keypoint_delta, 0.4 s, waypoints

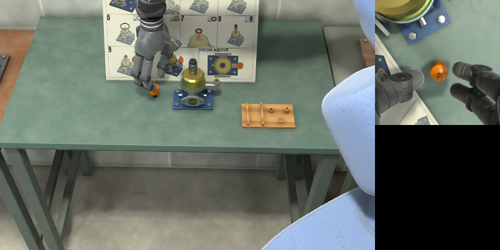R -106 998 1063, -2 100 -4, -56 -4 -83, 34, tips 0 -29 176, 15 28 178, -15 28 178. Base. Camera 1070, -1 75 66, 100 1 0

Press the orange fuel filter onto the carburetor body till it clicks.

R498533498501499506497499498t500500500i500500500m500500500 B500500500
